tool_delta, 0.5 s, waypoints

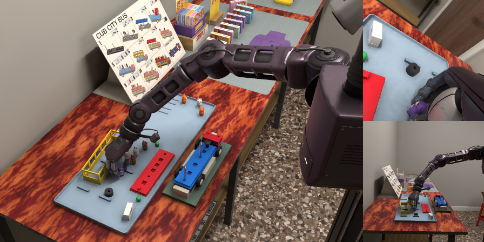R -183 958 865, 0 100 0, -78 0 -63, 13, tips 12 24 105, 20 50 106, 5 50 105, -8 34 56, -18 33 50. Base. Camera 987, 0 66 75, 100 0 0

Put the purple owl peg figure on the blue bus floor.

R516481474500500468487t501508498i499496499m500499499r500500496l501500496 B500500500
